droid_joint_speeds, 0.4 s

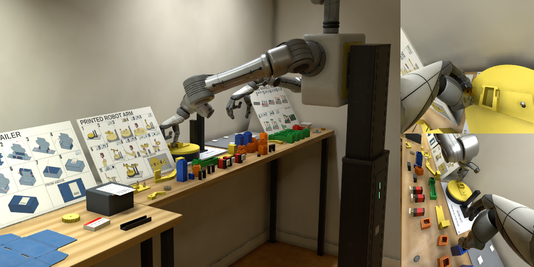R joints 41 48 -55 133 39 -74 41, 528 -87 192, 0 0 -100, 74 67 0, 53, tips 13 16 134, 26 85 136, 7 85 136, -11 44 71. L joints 59 45 -81 95 33 -83 112, 702 240 86, -1 1 -100, -77 -63 0, 19, tips 16 -34 133, 25 -70 135, 7 -69 134, -11 -44 66. Torso joints 803. Base. Camera -758 2057 604, 57 -80 -20, -82 -58 0

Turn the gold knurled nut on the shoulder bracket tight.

[0.00, 0.00, 0.00, -0.01, 0.00, 0.01, 0.00, 0.49, 0.000, 0.000, 0.000, 0.000, 0.000, 0.000, 0.000, 0.000, 0.000, 0.000, 0.000, 0.000, 0.11, 0.45, -0.33, 0.06, 0.06, 1.68, -1.63, 0.97, 0.000, -0.005, -0.002, 0.000, 0.000, 0.000, 0.000, 0.003, 0.000, 0.000, -0.003, -0.007, 0.002, 0.000, 0.000, 0.000]
